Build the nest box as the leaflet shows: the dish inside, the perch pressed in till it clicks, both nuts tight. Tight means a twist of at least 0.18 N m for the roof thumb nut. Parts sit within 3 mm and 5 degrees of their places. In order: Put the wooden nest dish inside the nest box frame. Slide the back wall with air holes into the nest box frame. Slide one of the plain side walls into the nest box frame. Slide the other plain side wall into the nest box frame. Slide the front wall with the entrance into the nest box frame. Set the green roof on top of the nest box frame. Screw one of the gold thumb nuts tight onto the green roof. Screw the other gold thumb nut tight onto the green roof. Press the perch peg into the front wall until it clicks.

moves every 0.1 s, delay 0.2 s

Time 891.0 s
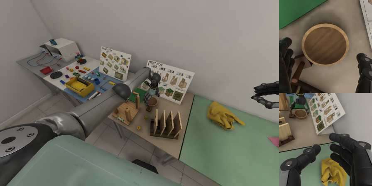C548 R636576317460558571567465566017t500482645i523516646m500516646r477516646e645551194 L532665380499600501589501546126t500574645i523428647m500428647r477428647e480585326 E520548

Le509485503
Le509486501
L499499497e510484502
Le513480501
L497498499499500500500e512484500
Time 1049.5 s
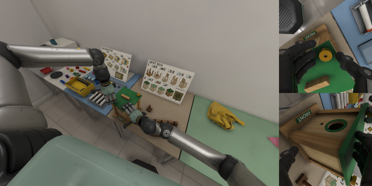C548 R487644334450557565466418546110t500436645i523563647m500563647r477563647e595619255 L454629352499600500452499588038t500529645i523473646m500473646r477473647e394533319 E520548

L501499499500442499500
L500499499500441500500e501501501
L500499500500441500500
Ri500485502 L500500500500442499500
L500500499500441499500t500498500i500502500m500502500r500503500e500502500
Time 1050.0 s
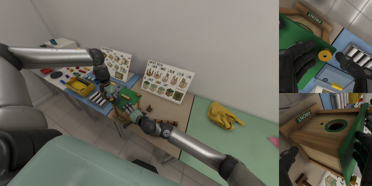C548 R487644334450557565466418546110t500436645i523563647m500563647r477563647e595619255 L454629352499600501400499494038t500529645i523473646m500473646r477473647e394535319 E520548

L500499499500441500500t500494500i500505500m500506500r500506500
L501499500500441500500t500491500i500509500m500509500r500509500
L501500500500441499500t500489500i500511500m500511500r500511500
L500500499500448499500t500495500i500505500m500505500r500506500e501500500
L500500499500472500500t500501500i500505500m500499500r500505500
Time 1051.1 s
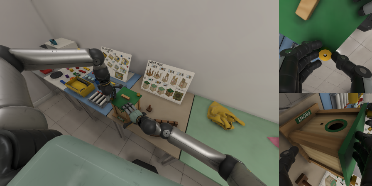C548 R487644334450557565466418546109t500436645i523563647m500563647r477563647e595619255 L454629352499600501499501400021t500519645i523485646m500480647r477486646e393537319 E520548

Rm500486502 L500499500500550501500
L501499500500557501500i500501500
L501499500500559500500m500509497e503495501
L501499500500559500500
Rr500486502 L501499499500560500500
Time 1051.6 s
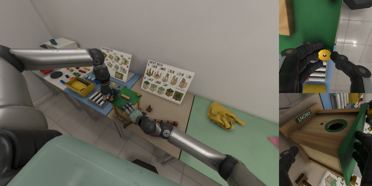C548 R487644334450557565466418546109t500436645i523563647m500563647r477563647e595619255 L454629352499600500439500420021t500518644i523487645m500480647r477489645e393537319 E520548

L501499499500560500500e503496501
L501499499500560501500
L501499498500560501500
Rm500486503r500486503 L501499498500559501500e502496501
L501499498500559500500
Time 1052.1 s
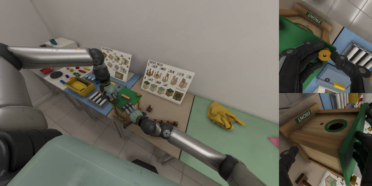C548 R488644334450557565466418546109t500436645i523563647m500563646r477563646e596618254 L454629352499600500402499520020t500518644i523488645m500480647r477489645e394535319 E520548

L501499498500559501500
L500499498500559501500e503494501
L500499498500560501500
L500499498500559501500
L500499498500558501500e503495501
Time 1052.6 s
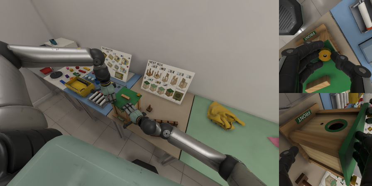C548 R487644334450557565466418546110t500436645i523563646m500563647r477563647e595618254 L454629352499600501476499597020t500519644i523488645m500480647r477489645e395533319 E520548

Rr500485502 L500499498500559501500
Rm500485502 L499499498500560501500
L499499498500559501500e502496500
L499499499500559501500
L499499499500559501500
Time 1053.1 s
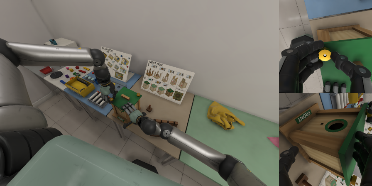C548 R487644334450557565466418546110t500436645i523563646m500563647r477563647e595619254 L454629352499600501577500564020t500519644i523488645m500481647r477489645e395531319 E520548

L499499499500560500500e503494500
L499499499500558500500
L499499499500558501500t500494498m500505498
L499499500500560501500t500499500m500501500
Ri500485503 L500499500500545501500t500501500m500499500
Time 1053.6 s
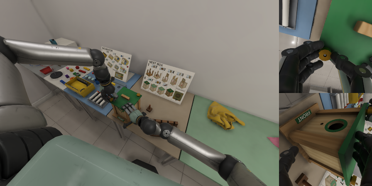C548 R487644334450557565466418546109t500436645i523563646m500563647r477563647e595619255 L454629352499600501591501459020t500519644i523488645m500481647r477489645e396528318 E520548

L500499500500501500500i500499500r500499500
L500499500500462499500t500501500i500498500m500499500r500498500
L500500500500446499500m500499500
L500500500500444500500t500504499i500495500m500496499r500495500
L500500500500444500500t500508500i500490501m500493500r500489501e500502501
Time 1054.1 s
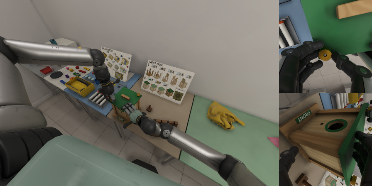C548 R487644334450557565466418546110t500436645i523563647m500563647r477563647e595619255 L454629352499600501573501432024t500521645i523487645m500479647r477489645e395529319 E520548

L500499499500445500500t500509500i500489502m500494500r500488502
L500499499500444500500t500505500i500491501m500497500r500490501
L500500499500445500500r500494501e500503501
Ri500485502 L500500499500445499500i500497500
L501499500500445499500e499502500
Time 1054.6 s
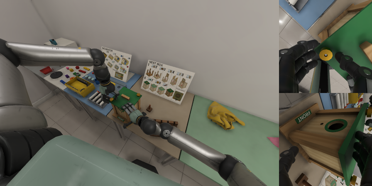C548 R487644334450557565466418546110t500436645i523563647m500563647r477563647e595619255 L454629352499600501595501531038t500529645i523476646m500473647r477476646e395532319 E520548

L501499499500444500500r500499500e501498501
L501500499500444500500
L501500500500445500500e500501501
L500500500500444500500
L500499499500445499500
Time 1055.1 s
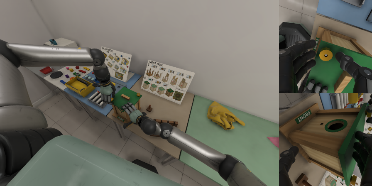C548 R487644334450557565466418546109t500436645i523563647m500563647r477563647e595619255 L454629352499600501520500598038t500529645i523473646m500473647r477473647e395533319 E520548

L500499499500444499500e500503500
L500499500500444500500
L501500500500445500500
Rr500486502 L500500498500444499500e500504500
L500499497500444499500
